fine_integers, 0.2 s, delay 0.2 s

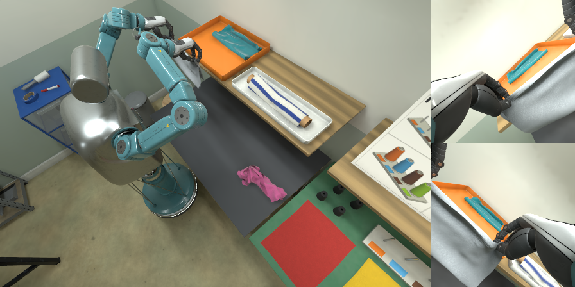R 486 -107 521, 31 0 -95, 95 1 31, 0, tips 15 45 122, 28 50 124, 3 55 125. L 487 114 521, 30 0 -95, -95 0 -30, 0, tips 19 -44 122, 23 -57 126, 5 -53 124. Base. Camera 178 -796 1073, 20 47 -86, 80 -59 -13
48556,-10718,52054,20474,20584,3226,0,1504,4538,12182,2778,5042,12378,334,5480,12479,48666,11443,52051,-20497,20548,-3155,0,1854,-4395,12215,2326,-5719,12562,519,-5350,12447,0,0,0

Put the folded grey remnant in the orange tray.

48270,-10681,52213,20448,20575,3243,0,1877,6893,10964,1949,3691,11646,451,4472,11958,48382,11479,52205,-20478,20540,-3181,0,1928,-6860,10945,1937,-3552,11540,489,-4491,11989,3130,-57,0
